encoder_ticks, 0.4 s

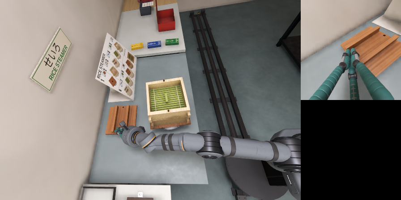R joints -11 16 74 36 136 -27 36, 952 -126 47, 75 -37 -54, -13 -90 42, 5. Torso joints 578. Base. Camera 625 132 813, 15 -51 -85, -99 -3 -16
1922,2232,2888,2455,3597,1746,2462,5,578,0,0,2048

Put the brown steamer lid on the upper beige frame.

1901,2259,2915,2451,3560,1772,2482,7,579,0,0,2048
